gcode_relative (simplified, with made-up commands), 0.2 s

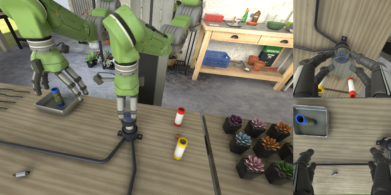R 511 -213 175, 0 0 -100, -2 100 0, 126, tips 19 -74 146, 18 73 147, -18 73 147, -18 -74 146. L 516 20 143, -1 0 -100, -97 -23 1, 35, tips 19 26 146, 18 -25 146, -18 -25 146, -18 26 146. Base. Camera 842 121 477, -77 -10 -63, -17 98 5

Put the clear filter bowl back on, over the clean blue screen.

T2 G91 G1 X0.3 Y0.0 Z-15.0 A0.0 B0.0 C10.4 S20.4
T2 M100 (thumb) -0.1 -4.0 -2.0
T2 M100 (index) 0.0 5.0 -3.0
T2 M100 (middle) 0.0 5.0 -2.9
T2 M100 (ring) 0.0 -5.1 -3.1
